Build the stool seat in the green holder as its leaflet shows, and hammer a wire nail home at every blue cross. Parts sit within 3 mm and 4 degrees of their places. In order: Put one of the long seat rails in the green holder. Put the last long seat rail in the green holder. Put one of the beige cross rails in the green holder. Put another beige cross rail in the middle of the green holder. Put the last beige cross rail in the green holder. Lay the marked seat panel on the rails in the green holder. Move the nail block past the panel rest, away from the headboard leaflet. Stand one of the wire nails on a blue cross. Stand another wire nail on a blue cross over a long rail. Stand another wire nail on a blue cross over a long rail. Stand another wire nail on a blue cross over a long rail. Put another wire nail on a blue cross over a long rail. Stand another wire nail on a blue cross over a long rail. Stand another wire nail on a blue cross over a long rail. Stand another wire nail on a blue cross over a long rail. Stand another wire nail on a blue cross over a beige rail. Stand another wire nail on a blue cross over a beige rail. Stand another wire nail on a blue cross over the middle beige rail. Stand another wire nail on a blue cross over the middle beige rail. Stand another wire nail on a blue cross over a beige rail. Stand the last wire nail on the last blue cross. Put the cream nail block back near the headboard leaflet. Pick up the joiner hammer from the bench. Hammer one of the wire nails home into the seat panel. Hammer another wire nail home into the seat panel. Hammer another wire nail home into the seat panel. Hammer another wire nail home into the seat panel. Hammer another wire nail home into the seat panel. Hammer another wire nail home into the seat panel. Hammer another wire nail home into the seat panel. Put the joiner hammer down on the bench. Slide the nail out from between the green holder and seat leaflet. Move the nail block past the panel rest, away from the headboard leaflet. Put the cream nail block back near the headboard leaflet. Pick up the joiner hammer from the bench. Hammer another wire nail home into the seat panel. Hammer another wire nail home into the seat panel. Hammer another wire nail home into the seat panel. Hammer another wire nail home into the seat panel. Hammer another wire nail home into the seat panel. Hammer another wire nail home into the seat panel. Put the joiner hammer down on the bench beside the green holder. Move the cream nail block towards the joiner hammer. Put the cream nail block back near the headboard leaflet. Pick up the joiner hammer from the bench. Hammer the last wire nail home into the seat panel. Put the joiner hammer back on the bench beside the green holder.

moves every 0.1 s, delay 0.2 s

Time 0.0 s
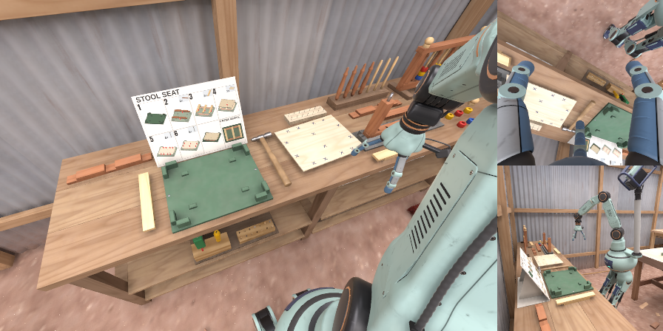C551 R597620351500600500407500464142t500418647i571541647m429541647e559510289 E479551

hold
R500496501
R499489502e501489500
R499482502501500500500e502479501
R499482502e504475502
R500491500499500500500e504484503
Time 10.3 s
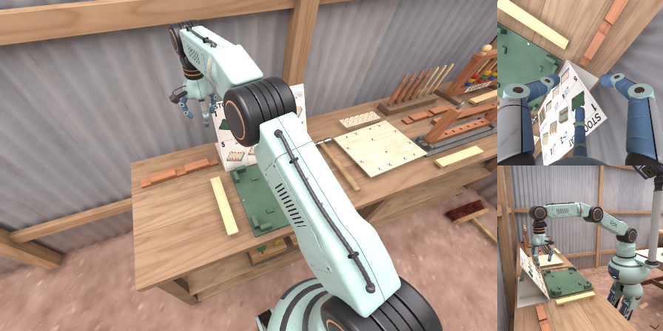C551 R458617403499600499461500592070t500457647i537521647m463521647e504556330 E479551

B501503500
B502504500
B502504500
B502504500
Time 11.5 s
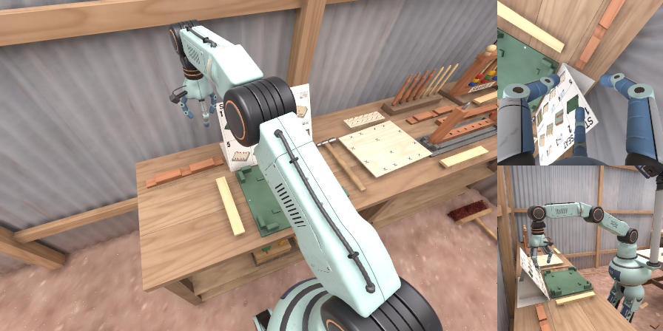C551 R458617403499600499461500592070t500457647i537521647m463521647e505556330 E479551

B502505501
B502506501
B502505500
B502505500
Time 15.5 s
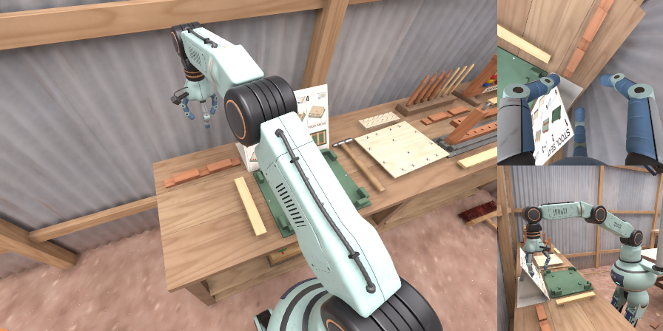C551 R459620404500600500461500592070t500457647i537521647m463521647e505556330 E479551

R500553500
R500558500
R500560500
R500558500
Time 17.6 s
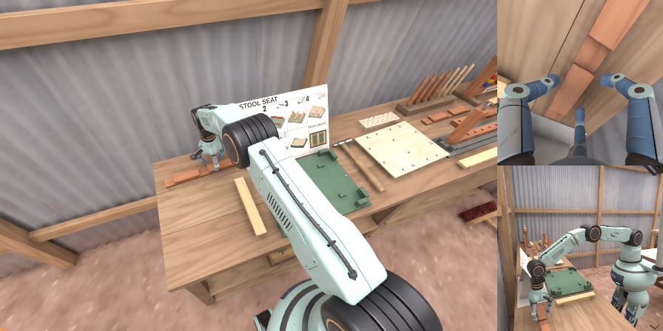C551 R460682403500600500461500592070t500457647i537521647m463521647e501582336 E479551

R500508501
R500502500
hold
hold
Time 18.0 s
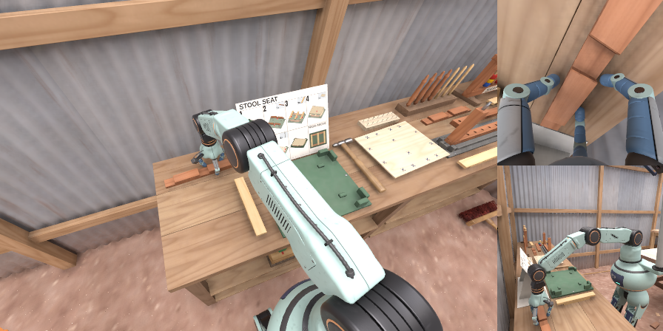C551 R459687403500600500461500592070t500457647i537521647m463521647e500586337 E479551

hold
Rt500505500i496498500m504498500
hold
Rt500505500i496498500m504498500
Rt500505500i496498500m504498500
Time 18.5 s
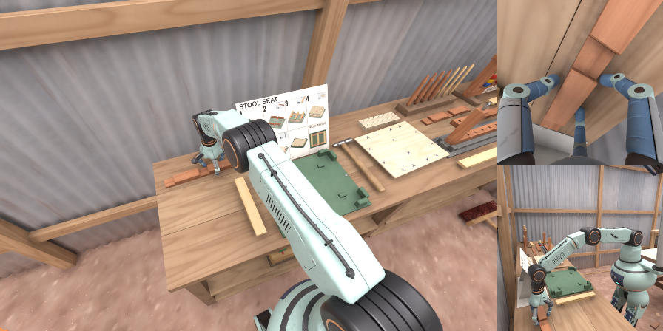C551 R459687403500600500461500592068t500458647i537521647m463521647e500585337 E479551

Rt500506498i493496498m507496498
Rt500514496i483490495m517490495
Rt500514496i483490494m517490494
Rt500510497i491494497m509493497
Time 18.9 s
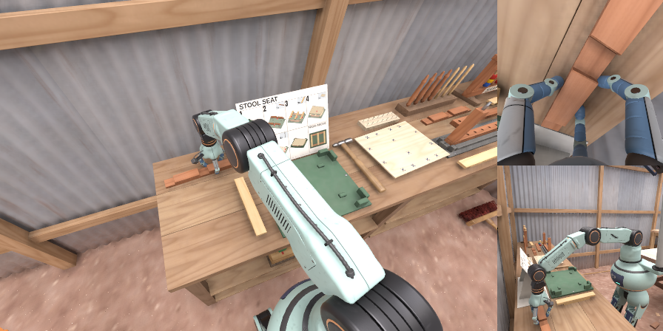C551 R460687403500600500461500592056t500464647i531518646m469518646e500585337 E479551

Rt500515495i494492497m506491497
Rt500511497i499493499m501492499
Rt500520493i492488495m508487495
Rt500523491i488485492m512484492
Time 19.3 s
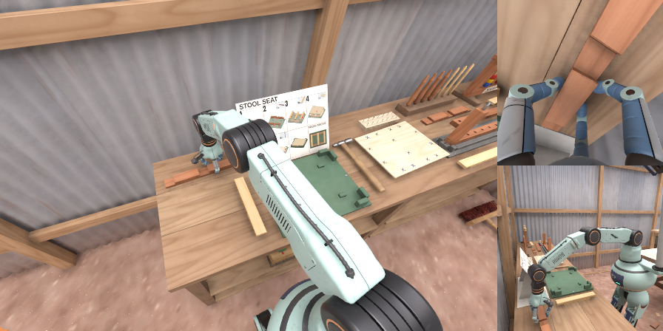C551 R460687403500600500461500592043t500465646i521516644m478516644e500586337 E479551

Rt500527490i484482491m516482491
Ri486482492m515482491
Rt500526491m513482492
Ri493482493m507482493
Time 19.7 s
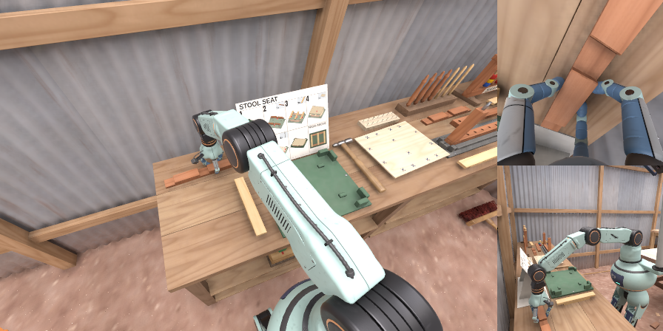C551 R460687403500600500461500592040t500465646i520515643m480515643e500586337 E479551

Rt500527490i495482494m504482494
hold
Ri497482495m503482495
hold
Ri498481495m501481495
R500495500
R500487500i499481495m500481495
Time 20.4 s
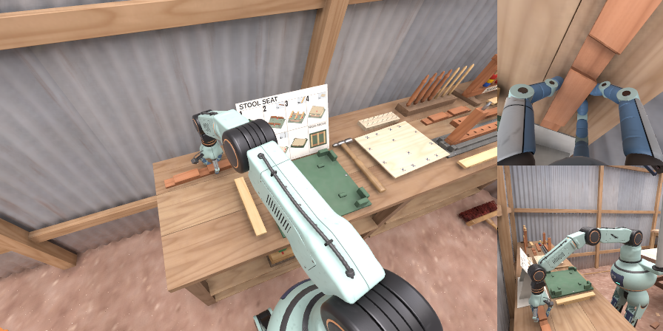C551 R459687403500600500461500592036t500464646i516514643m485514643e500586337 E479551

R500475500
R500463500t500528489i500481495m499481496
R500454500
R500446500
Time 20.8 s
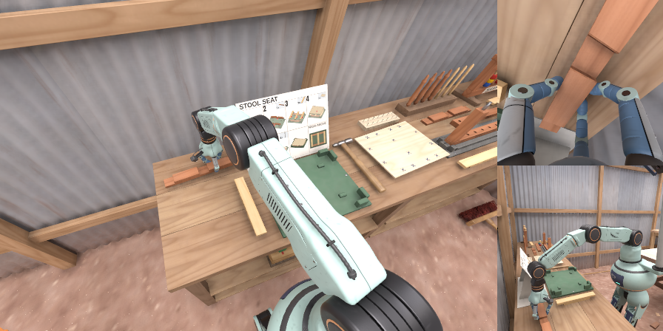C551 R460681403500600500461500592036t500464647i516513643m484513643e501581336 E479551

R502442500
R505442500
R517450501
R534462502499501500500
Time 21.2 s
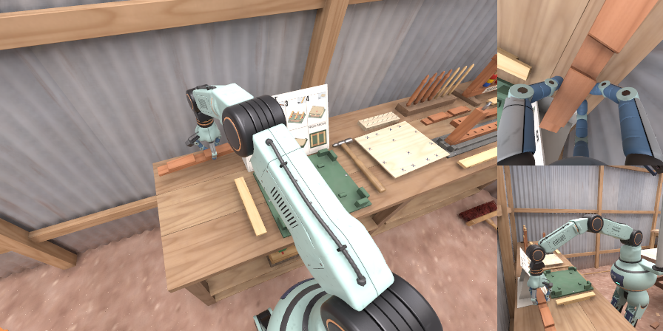C551 R460659403500600501461499592036t500463647i516513643m484513643e503566333 E479551

R547476502
R555488502
R558497502499501500500
R558500502
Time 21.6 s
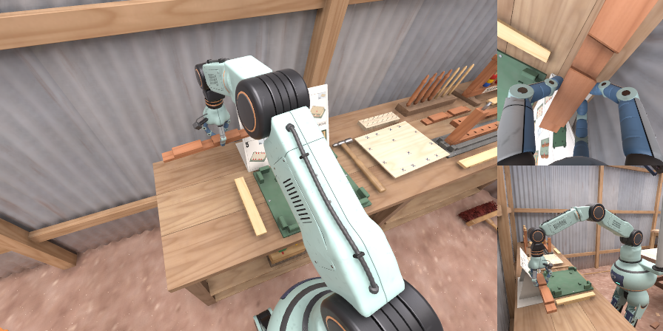C551 R473642404500600500462500592036t500463647i516513643m484513643e511552330 E479551

R558500503
R557499503
R558499502
R558499502499501499500
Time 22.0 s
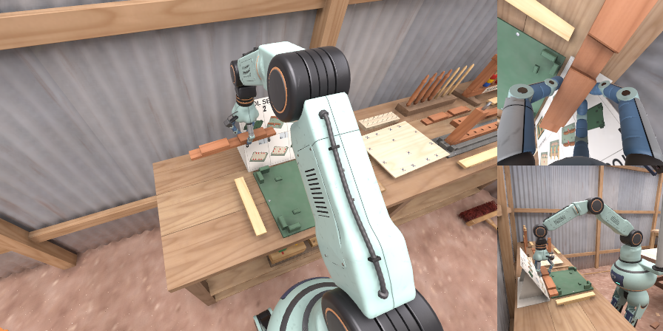C551 R499641405500600500462500593036t500463647i516513643m484513643e524543330 E479551

R558499502
R558499503500501500500t500529488m498481496
R557500502500501500500
R557500502
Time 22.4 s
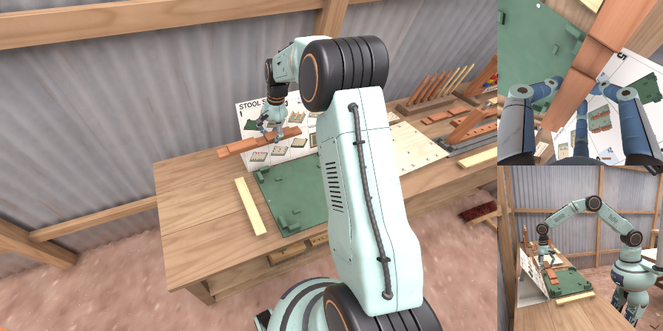C551 R524641407500600499463501593036t500463647i516513643m484513643e536539330 E479551

R556504503
R555511502499501499500
R546525502
R533540502500501500500
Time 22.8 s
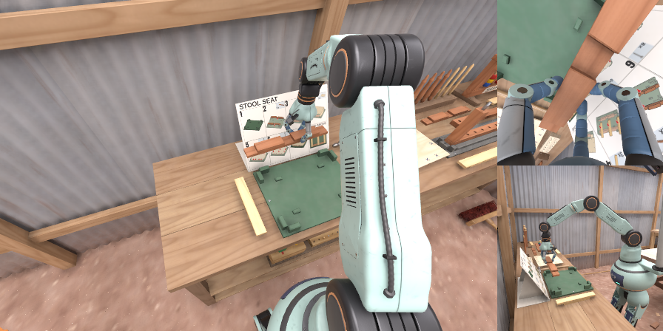C551 R546641408500600500464500593036t500463647i516513643m484513643e547539331 E479551

R518549501
R507549500
R501542500
R499531500t500530488m498482497
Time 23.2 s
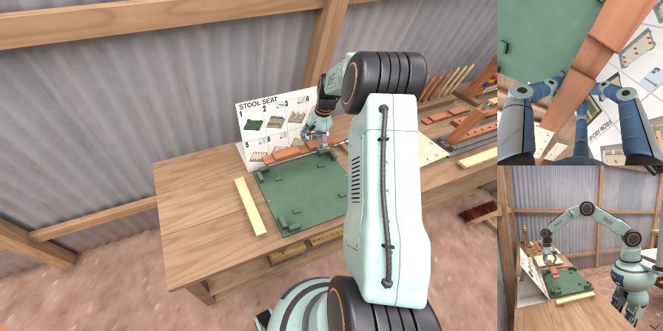C551 R565658409500600499465501594036t500463647i516513643m484513643e555548337 E479551

R499518500
R500507499
hold
hold
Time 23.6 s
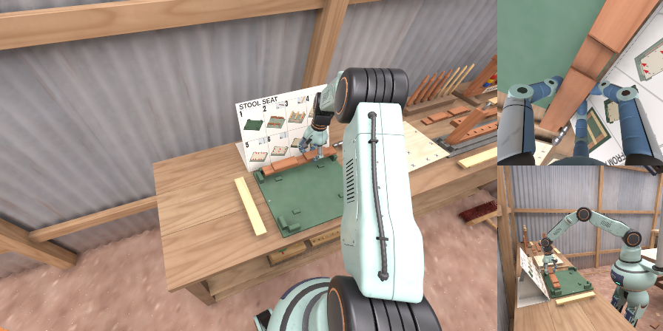C551 R565672409500600499465501594036t500463647i516513643m484513643e556557341 E479551

hold
hold
R499501500
R497502501500500501500
R496503501500500502500
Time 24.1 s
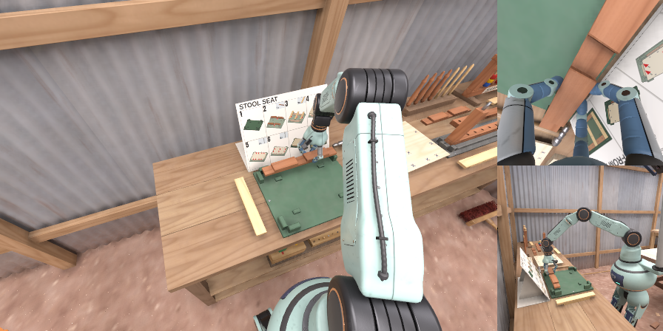C551 R565673409501600499465501594036t500463647i516513643m484513643e556557341 E479551

R497504500499500502500
R499505500
R500505500
R500505500
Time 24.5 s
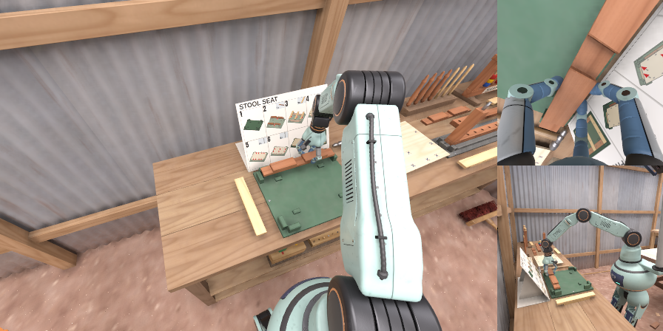C551 R564674409499600498465501594036t500463647i516513643m484513643e556558342 E479551

R499505500
R499505500
R500505500
R500505500
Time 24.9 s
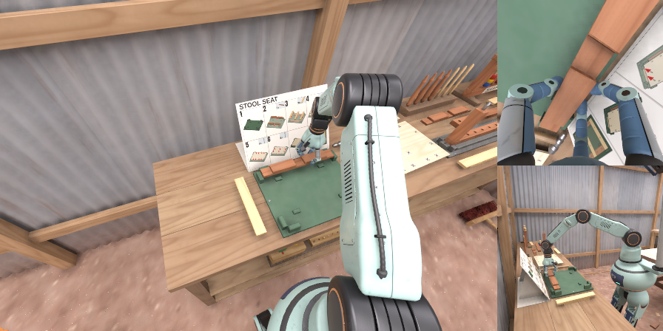C551 R564677409499600498465501594036t500463647i516513643m484513643e556560342 E479551

R500505500
R500505500
R500505500
R500505500
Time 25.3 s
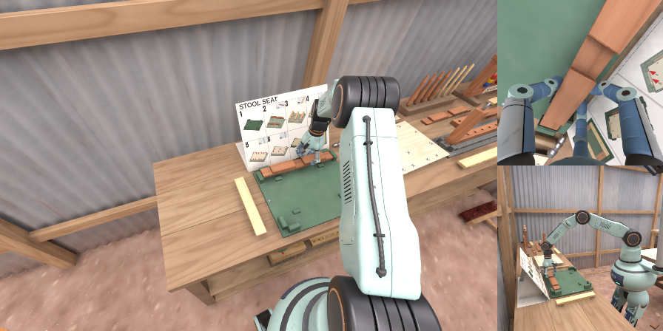C551 R564679409498600498465501594036t500463647i516513643m484513644e556561343 E479551

R500506500
R500506500
R500505500
R500506500
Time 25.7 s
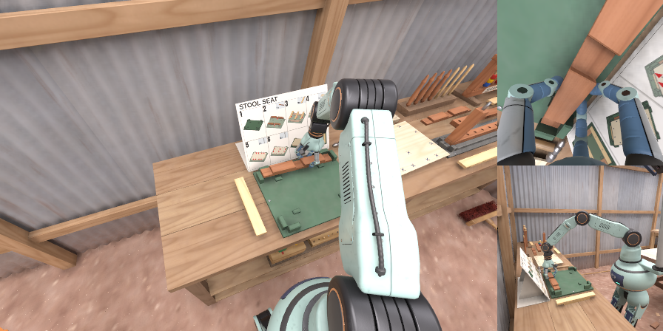C551 R564682409498600498465501594036t500463647i516513643m483513644e556563344 E479551

R500500500i501482496m500482495
hold
hold
hold
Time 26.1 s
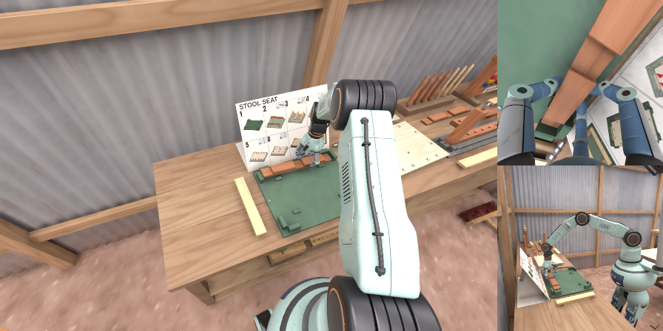C551 R564682409498600498465501594036t500463646i516513643m484513644e556564344 E479551

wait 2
R500503500
R500506500
R500506499
hold
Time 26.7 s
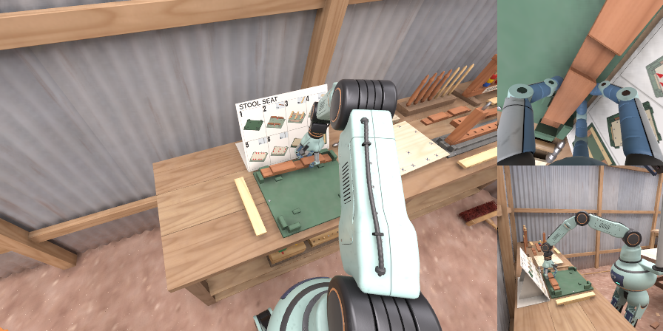C551 R564682409498600498465501594036t500463646i516513643m484513644e556564344 E479551

hold
R500505499501500498500
R501503499502500496500
R501502500503500495500
R501501500503500495500
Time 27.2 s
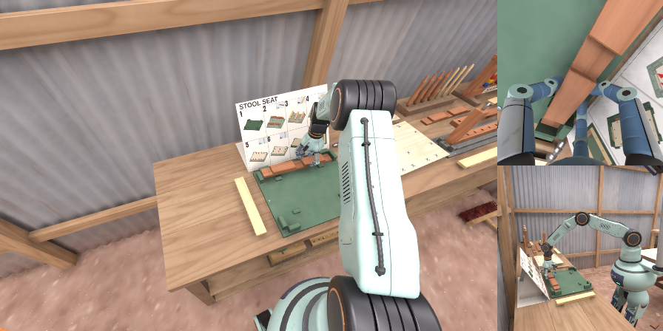C551 R564682409499600499465501594036t500463646i516513643m484513644e556563344 E479551

R501500500
R501503500
R501505500500500499500
R501507500
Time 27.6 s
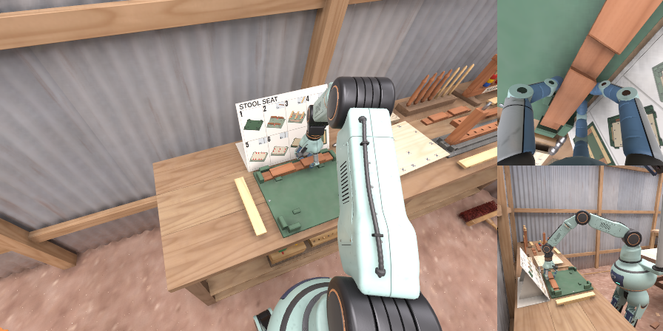C551 R564683409505600502465500594036t500463646i517513643m484513644e554562343 E479551

R501507500
R501506500
R501500500
hold
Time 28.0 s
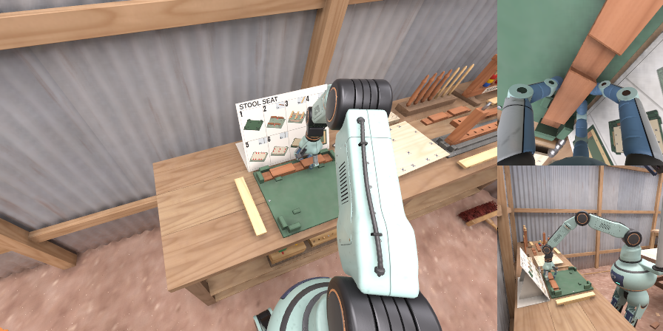C551 R564684409506600502465500594036t500463646i516513643m484513644e554563344 E479551

hold
hold
hold
hold
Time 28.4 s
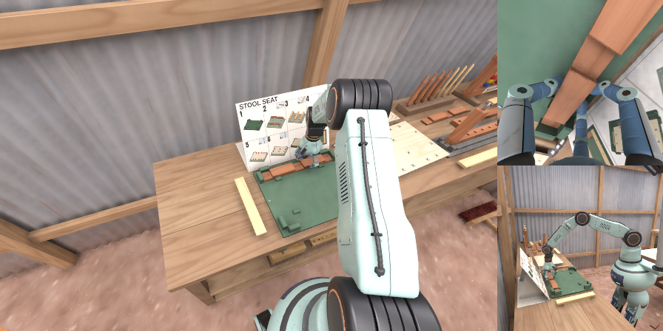C551 R564684409506600502465501594036t500463646i516513643m484513644e554563344 E479551

R501504500
R501506500
R501507500
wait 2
E491497
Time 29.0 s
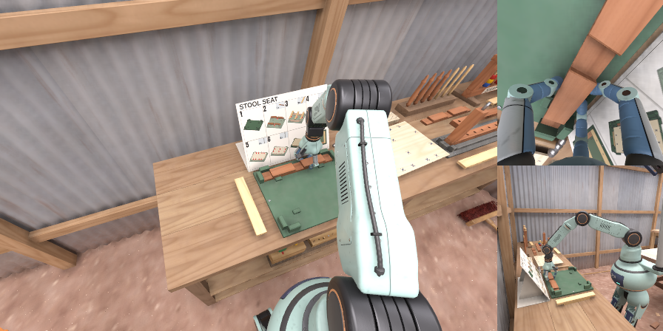C551 R564685410506600502465501594036t500463646i516513643m484513644e554564345 E479551

E468489
E437478
E413470
E408468
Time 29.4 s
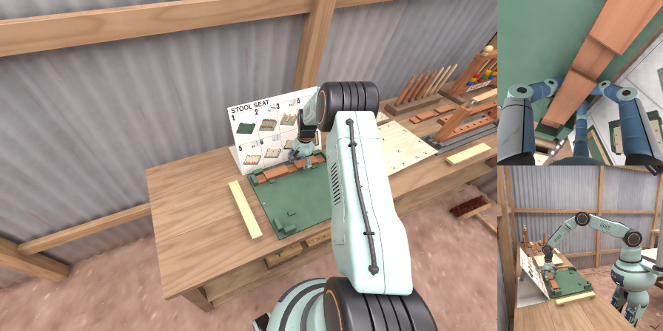C550 R551685413506600502458501591036t500463646i516513643m484513644e546564348 E475550

E425474
hold
hold
hold
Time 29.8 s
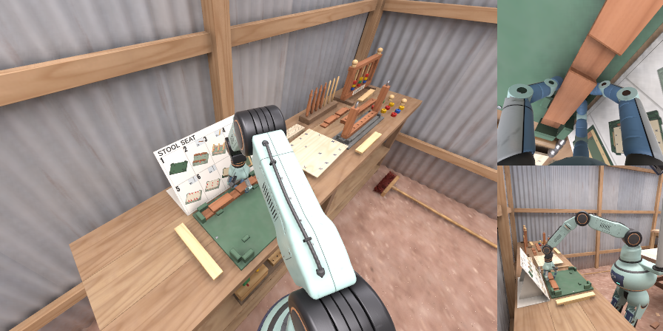C542 R484687418505600504429501570036t500463646i516513643m484513644e502567355 E454543

hold
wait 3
R501504500
R501501500t500523492i498489498m501488497
Rt500508498i500496499m500496499
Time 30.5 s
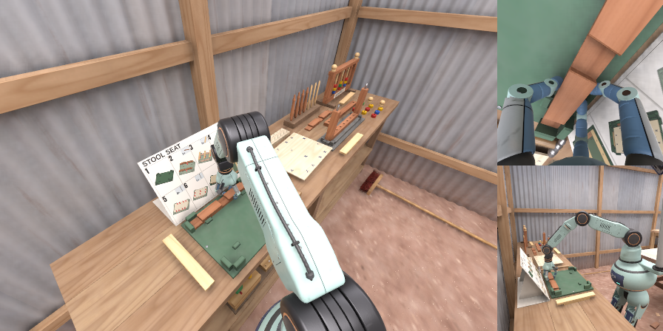C542 R476688417505600504426501567036t500463646i516513643m484513644e496567354 E452542

Rt500499500i501500500m499500500
Rt500497500i503501500m497501500
Rt500495500i505502500m495501500
Rt500491500i517506502m482507502
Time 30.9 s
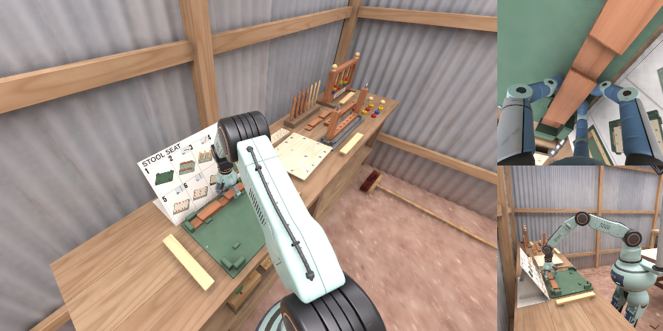C542 R476687416505600504426501567039t500462646i517514643m484515644e497566354 E452542

Rt500493500i521507503m478508502
Rt500499500i515505503m482506502
R500498500t500504500i509503502m493502501
R500489500i505502502m500499501
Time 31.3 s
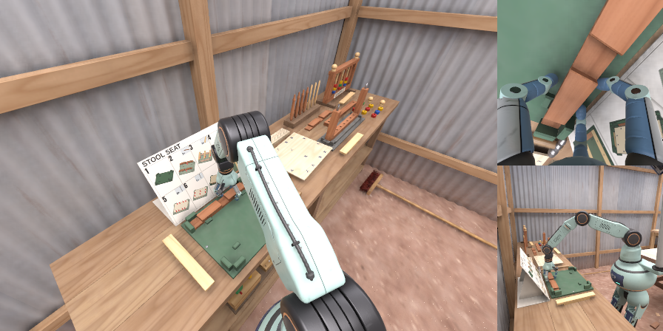C542 R476688416504600504426500567066t500454646i532519645m467521646e497566354 E452542

R500477500t500501500i504502501m500500501
R500463499i501501500
R500452499
R500442500i499500500
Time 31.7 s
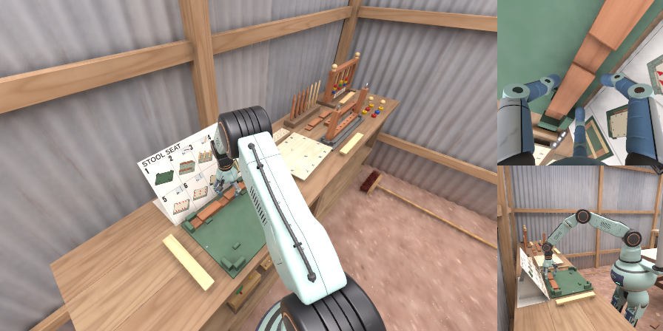C542 R476682416504600505426500567070t500458646i538522647m463521647e497563352 E452542

R500437500
R500435500499501500500
R499437501499504500500
R498446503499515500500
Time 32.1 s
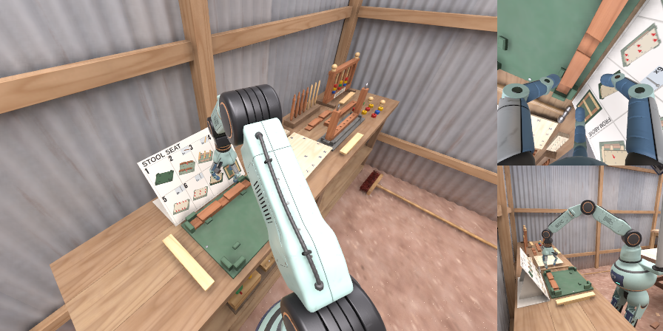C542 R476655416504600505426500567071t500457646i538522647m462522647e500548345 E452542

R497458505499525500500
R496476506499531500500
R495492506500533500500
R495500506500533500500
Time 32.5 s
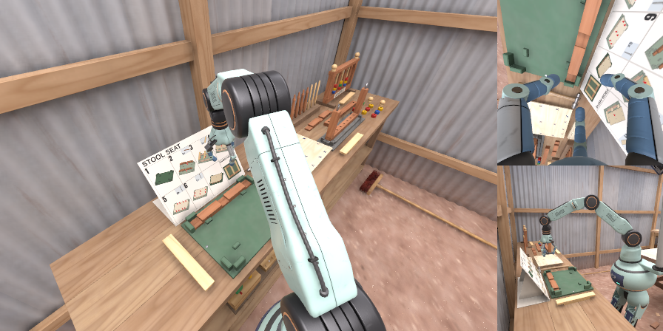C542 R475633418504600503446500584071t500457646i537522647m462522647e502540340 E452542

R496501506500534501500
R496501506500534501500
R496500506500534501500
R496501505500534501500
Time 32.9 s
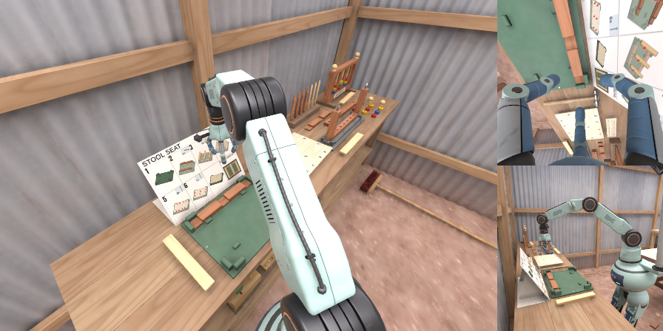C542 R473632420504600500495500600071t500457646i537522647m462522647e501544342 E452542

R496501506500533500500
R495500506500533500500
R495500506501534501500
R496500505501534501500
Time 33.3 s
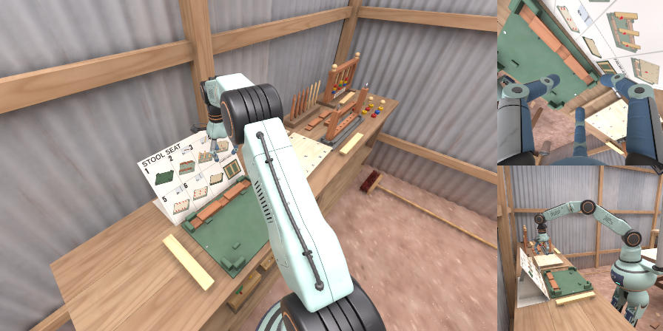C542 R471632422503600498539501592071t500457646i537522647m462522647e500548345 E452542

R496501505501534500500
R495500506501534500500
R495500506501533500500
R496500505501533500500
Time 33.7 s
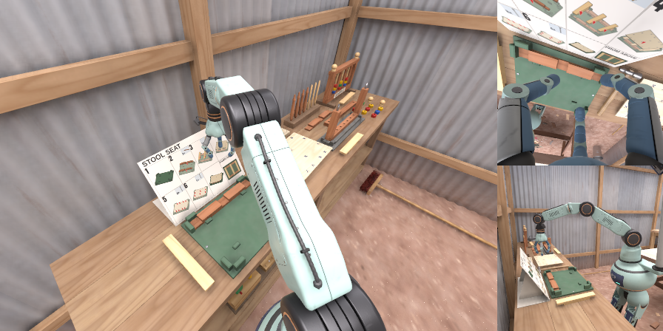C542 R469632425502600498583500555071t500457646i537522647m462522647e500551347 E452542

R496500505501534500500
R496500506501534500500
R496500506501534500500
R496501505501533500500
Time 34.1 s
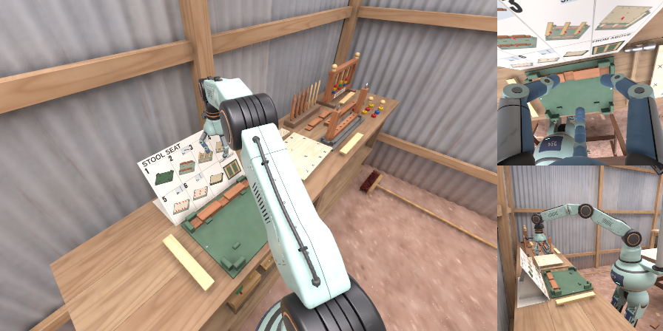C542 R467632427500600498600500507071t500457646i537522647m462522647e499554349 E452542

R496500505501533500500
R496500505501530500500
R496500505501526500500
R497500504500520500500
